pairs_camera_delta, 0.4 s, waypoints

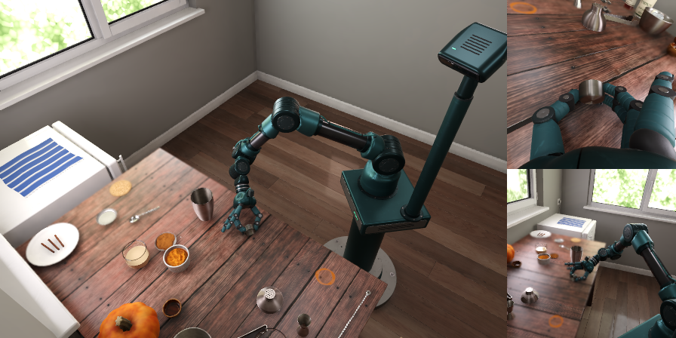R -19 236 1413, 17 94 -30, -93 5 -36, 35, tips 0 -28 144, 35 98 134, 12 25 146, -12 25 146, -35 98 133. Camera 1988, -4 -71 -71

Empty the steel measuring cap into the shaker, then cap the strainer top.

position x=+0 y=-2 z=-4 rotation rx=+0.6 ry=-0.5 rz=+0.1 grip=-16 thumb thumb_x=+0 thumb_y=+31 thumb_z=-14 index index_x=+0 index_y=-8 index_z=+5 middle middle_x=+0 middle_y=-28 middle_z=-10 ring ring_x=+0 ring_y=-27 ring_z=-10 little little_x=+0 little_y=-9 little_z=+7
